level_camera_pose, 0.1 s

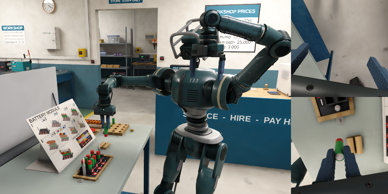R -221 448 1150, 0 100 1, -98 0 22, 17. L 235 116 845, 0 100 0, 68 0 -73, 110. Base. Camera 610, 0 23 97, 100 -1 0
R445612537500600501402500522017 L559529461500600500568500427110 B500500500

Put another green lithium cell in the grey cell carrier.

R442610523500600501402500522000
